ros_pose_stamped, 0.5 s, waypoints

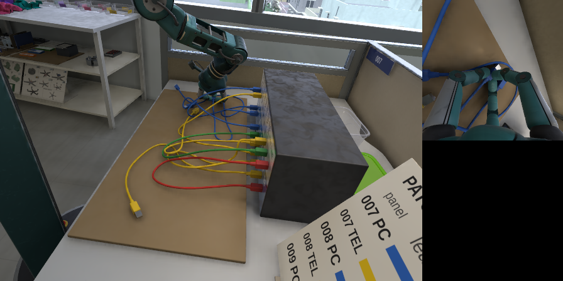R 515 6 26, 43 43 -80, 89 -33 30, 8, tips 0 -15 151, 6 3 147, -13 8 150. Base. Camera -39 -687 442, 52 64 -57, 81 -59 7
pose: {position: {x: 0.5150, y: 0.0058, z: 0.0261}, orientation: {x: -0.752, y: -0.577, z: -0.317, w: 0.043}}
gripper: {position: 0.0082}
thumb: {thumb_x: 0.0000, thumb_y: -0.0147, thumb_z: 0.1507}
index: {index_x: 0.0060, index_y: 0.0035, index_z: 0.1468}
middle: {middle_x: -0.0134, middle_y: 0.0078, middle_z: 0.1503}
base: {forward: 0.0000, left: 0.0000, turn_left: 0.000}

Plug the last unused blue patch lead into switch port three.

pose: {position: {x: 0.5180, y: 0.0055, z: 0.0374}, orientation: {x: -0.753, y: -0.577, z: -0.315, w: 0.041}}
gripper: {position: 0.0000}
thumb: {thumb_x: 0.0000, thumb_y: -0.0088, thumb_z: 0.1489}
index: {index_x: 0.0095, index_y: 0.0062, index_z: 0.1500}
middle: {middle_x: -0.0053, middle_y: 0.0017, middle_z: 0.1463}
base: {forward: 0.0003, left: 0.0000, turn_left: 0.000}
